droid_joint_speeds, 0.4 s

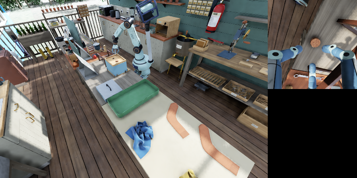R joints 61 4 127 28 41 -77, 204 -308 104, 17 -1 -99, 98 -7 17, 55, tips 0 -36 146, 30 17 147, -30 18 147. Torso joints 172. Base. Camera 1000 1306 984, -41 -58 -70, -79 61 -5

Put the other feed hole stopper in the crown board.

[-0.16, 0.28, 0.07, 0.22, -0.35, -0.11, 0.61, 0.000, 0.000, 0.000, 0.000, 0.000, 0.000, 0.000, 0.000, 0.000, 0.000, 0.000, 0.000, 0.000]
